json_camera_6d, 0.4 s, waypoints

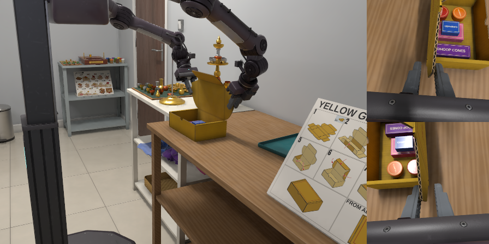R 198 -67 1331, -28 62 73, 87 -15 47, 20. L 48 -146 1591, 31 90 -31, -88 14 -46, 20. Base. Camera 456, 2 -96 -28
{"right": {"position": [0.198, -0.067, 1.331], "rotation": [-0.398, -0.768, 0.503, 0.873, -0.147, 0.466], "gripper": 0.020}, "left": {"position": [0.048, -0.146, 1.591], "rotation": [0.367, -0.417, -0.831, -0.876, 0.145, -0.460], "gripper": 0.020}, "base": [0.000, 0.000, 0.000]}

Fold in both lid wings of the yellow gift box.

{"right": {"position": [0.199, -0.067, 1.331], "rotation": [-0.397, -0.768, 0.502, 0.872, -0.146, 0.467], "gripper": 0.000}, "left": {"position": [0.048, -0.146, 1.591], "rotation": [0.367, -0.417, -0.831, -0.876, 0.145, -0.460], "gripper": 0.000}, "base": [0.000, 0.000, 0.000]}
